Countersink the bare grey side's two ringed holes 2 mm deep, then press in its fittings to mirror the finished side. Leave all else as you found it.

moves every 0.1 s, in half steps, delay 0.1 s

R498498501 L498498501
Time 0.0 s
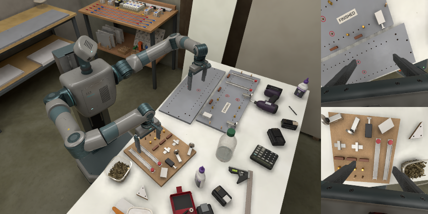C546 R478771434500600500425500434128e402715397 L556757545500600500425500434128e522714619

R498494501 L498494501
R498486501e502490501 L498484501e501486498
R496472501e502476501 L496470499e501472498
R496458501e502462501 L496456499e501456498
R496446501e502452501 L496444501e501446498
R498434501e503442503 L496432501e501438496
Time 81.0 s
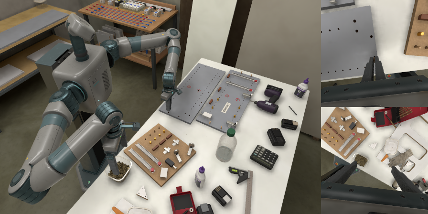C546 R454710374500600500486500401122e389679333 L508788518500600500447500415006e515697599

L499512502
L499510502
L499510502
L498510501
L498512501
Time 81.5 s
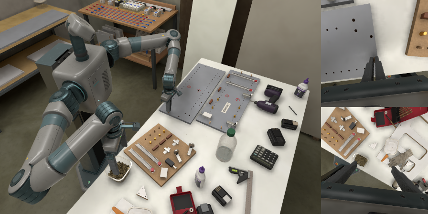C546 R453710374500600500486500401122e389679333 L508791518500600500447500415006e515699599

hold
hold
L499508502
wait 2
L499514502
L497522503
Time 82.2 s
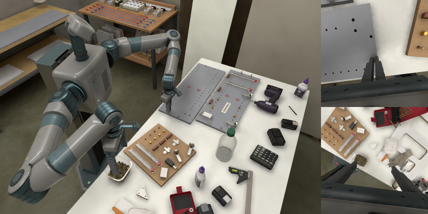C546 R453710374500600500486500401122e389679333 L508791518500600500447500415006e515699599

L497526505
L497528505
L497522505
L499514504
L499506504
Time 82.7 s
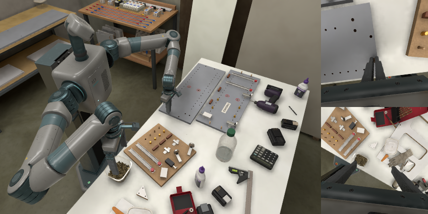C546 R453710374500600500486500401122e389679333 L508792518501600500447500415006e515700599

L499502502
L499500502
hold
hold
hold
L499500502500500500510
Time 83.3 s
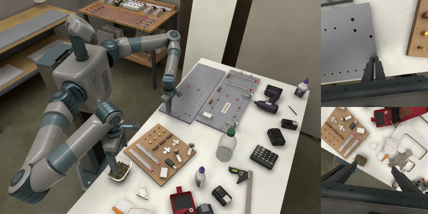C546 R453710374500600500486500401122e389679333 L508792518500600500447500415006e515700599

hold
hold
hold
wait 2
L499486502
L498472501
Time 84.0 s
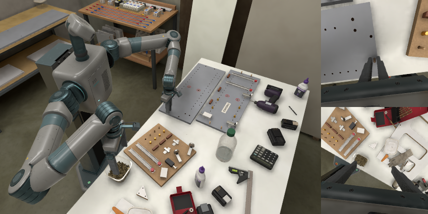C546 R454710374500600500486500401122e389679333 L508792518500600500447500415016e515700599

L498460501
L498460501
L500470500
hold
hold
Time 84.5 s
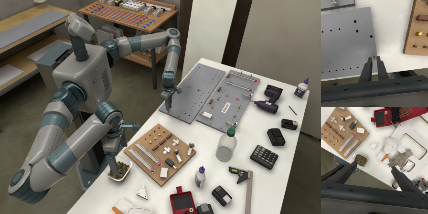C546 R453710374500600500486500401122e389679333 L508785518500600500447500415016e515697600

hold
hold
L499500502500500500484
L499502502
L499504502
L499508502e502496499
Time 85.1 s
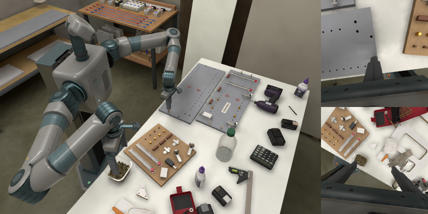C546 R453710374500600500486500401122e389679333 L508785518500600500447500415000e515696600

L499510502e501502498
L499514502e501504498
L497516503
L497520503
L497526503
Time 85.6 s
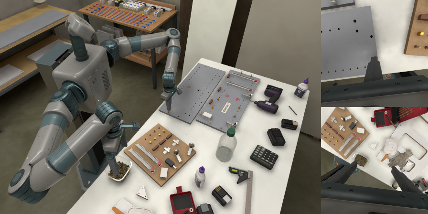C546 R453710374500600500486500401122e389678333 L508787518500600500447500415000e515697600

L495534505
L495542505
L496548507
L496548509
L496542509
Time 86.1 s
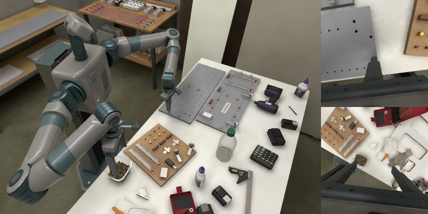C546 R453710373500600500486500401122e389678333 L508788518501600500447500415000e515698599

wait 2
L496532509
L496522509
L496504509
L494480508
L492450502500502500500
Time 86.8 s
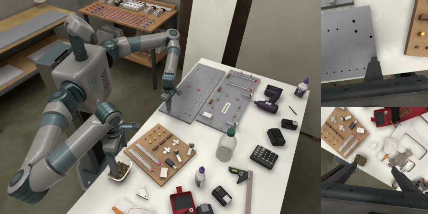C546 R453710373500600500486500401122e389679333 L508789518500600500447500415000e515698600

L488424493
L489434491e506460490
hold
L498488499
hold
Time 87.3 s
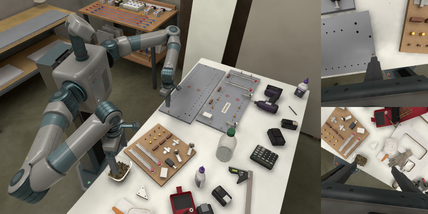C546 R453710374500600499486499401122e389679333 L507778517501600500446500416000e515692600

hold
hold
L488462485500504500524
L478426466500506500500
L466404445500510500500
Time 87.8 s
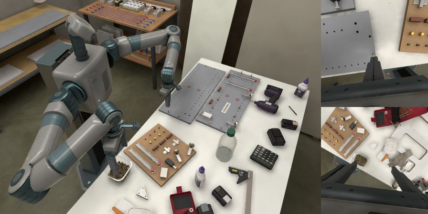C546 R454710374500600499486499401122e389679333 L506777517500600500446500416016e516691599

L454410430500510500500
L446432415500510500500e533454392
L438454403500510500500e535460377
L432476394501512502500
L428494389501512502500
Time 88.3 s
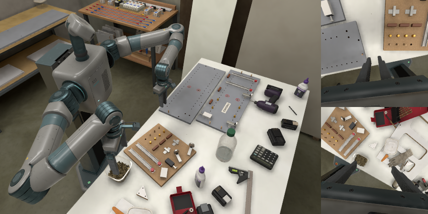C546 R453710374500600499486499401122e389679333 L498760501501600500440500420024e522680581

L431514392500512500500
L435536399500512500500
L443562414498510501500
L453584426498510501500
L461594440498510501500
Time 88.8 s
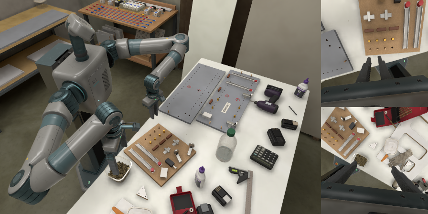C546 R453710373500600500486500401122e389679333 L484764478501600501433501425024e526683550

L468594453498508501500
L477580467498506501500
L485562481e495544472
L491536490
hold
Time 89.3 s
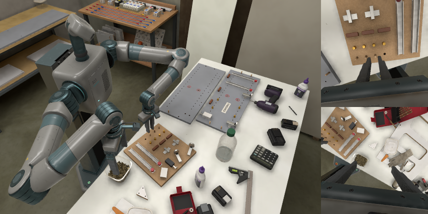C546 R453710374500600500486500401122e389679333 L478784468500600501429500429024e524698536

hold
hold
hold
L501510502
L501522502
L499532502
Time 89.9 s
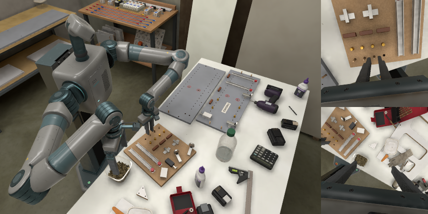C546 R453710374500600500486500401122e389679333 L477785468500600500429500429024e524698535

L499536502
L499530502
L499524502
hold
hold
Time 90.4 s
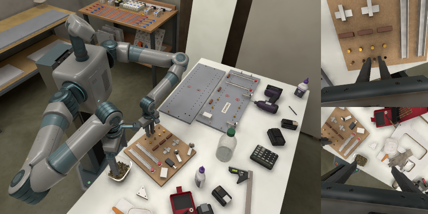C546 R453710374500600500486500401122e389679333 L477792468500600500429500429024e524704535

hold
hold
L499498502500502500476
hold
hold
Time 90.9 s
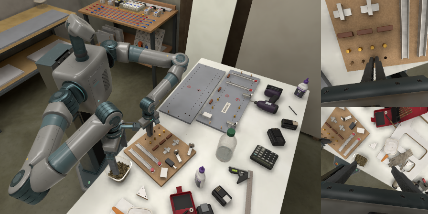C546 R453710374500600500486500401122e389679333 L477793468500600500429500430006e524704535

hold
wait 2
L501494502
L501488502
L499474502
L499462504
